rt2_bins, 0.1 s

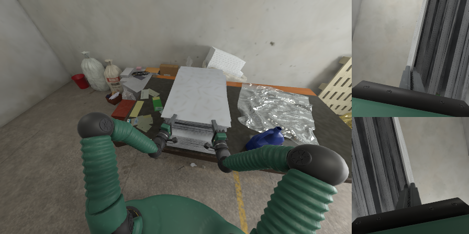R 619 -120 376, 98 21 0, 0 0 100, 4. L 619 126 376, 98 -21 0, 0 0 -100, 4. Base. Camera 112 16 939, 66 14 -74, 20 -98 0

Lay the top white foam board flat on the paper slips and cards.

0 128 128 130 128 128 128 255 128 128 130 128 128 128 255 128 128 128
